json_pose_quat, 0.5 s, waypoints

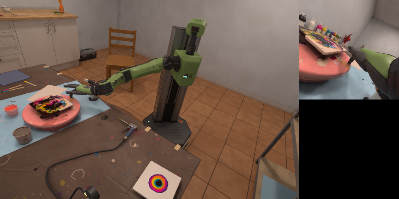R 335 -778 814, -15 -43 -89, -40 -80 45, 1, tips 55 103 76, 22 85 125, 4 153 102, -18 145 97. Camera 1203 -559 1431, -80 21 -56, 16 98 14
{"arm": {"position": [0.335, -0.778, 0.814], "rotation": [0.234, 0.948, -0.216, -0.025], "gripper": 0.001, "thumb": [0.055, 0.103, 0.076], "index": [0.022, 0.085, 0.125], "middle": [0.004, 0.153, 0.102], "ring": [-0.018, 0.145, 0.097]}}

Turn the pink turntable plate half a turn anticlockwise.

{"arm": {"position": [0.319, -0.814, 0.814], "rotation": [0.234, 0.947, -0.220, -0.026], "gripper": 0.000, "thumb": [0.056, 0.103, 0.076], "index": [0.021, 0.084, 0.125], "ring": [-0.018, 0.144, 0.098]}}
